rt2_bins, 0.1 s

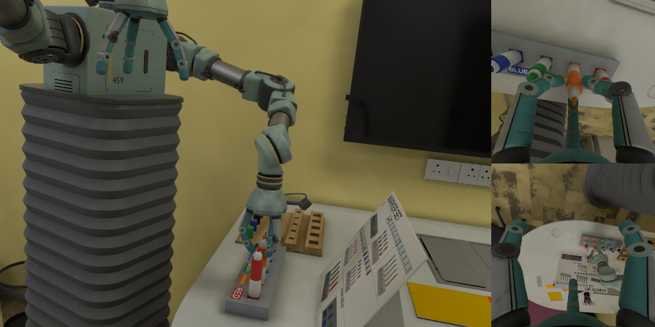R 377 -243 516, 0 0 -100, 0 100 0, 142, tips 0 -82 147, 71 41 147, -71 41 147. L 521 36 125, 0 0 -100, 89 -46 0, 32, tips 0 24 147, 21 -12 147, -21 -12 147. Base. Camera 957 -818 534, -50 84 -21, 85 52 9

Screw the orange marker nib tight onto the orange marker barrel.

0 128 128 128 128 128 128 0 128 128 128 128 128 128 128 128 128 128 128 128 128 128 168 197 128 128 128 128 128 128 128 128 128 128 128 128
